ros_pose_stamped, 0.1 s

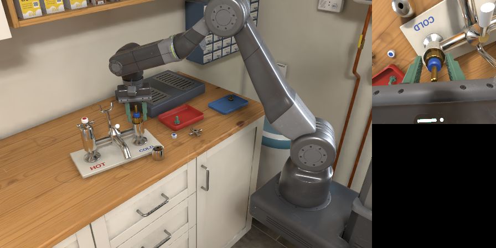R 605 221 118, 0 0 -100, 54 84 0, 43. Camera -264 785 708, 63 -58 -52, -68 -73 -2
pose: {position: {x: 0.6047, y: 0.2210, z: 0.1176}, orientation: {x: -0.283, y: -0.959, z: 0.000, w: 0.002}}
gripper: {position: 0.0431}

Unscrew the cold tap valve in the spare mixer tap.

pose: {position: {x: 0.6048, y: 0.2209, z: 0.1177}, orientation: {x: -0.507, y: -0.862, z: 0.000, w: 0.002}}
